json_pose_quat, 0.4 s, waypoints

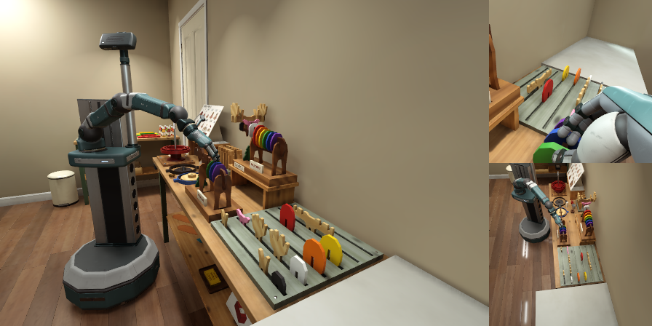R 448 714 1011, -21 44 -87, 90 44 0, 15, tips 15 32 124, 24 61 125, 7 62 125. Base. Camera 1420 781 1254, -96 6 -26, 6 100 3
{"arm": {"position": [0.448, 0.714, 1.011], "rotation": [0.214, -0.511, -0.822, -0.134], "gripper": 0.015, "thumb": [0.015, 0.032, 0.124], "index": [0.024, 0.061, 0.125], "middle": [0.007, 0.062, 0.125]}, "base": [0.000, 0.000, 0.000]}

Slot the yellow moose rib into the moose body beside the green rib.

{"arm": {"position": [0.462, 0.696, 1.039], "rotation": [0.190, -0.501, -0.834, -0.134], "gripper": 0.024, "thumb": [0.016, 0.027, 0.124], "index": [0.024, 0.066, 0.125], "middle": [0.007, 0.066, 0.125]}, "base": [0.000, 0.000, -0.001]}
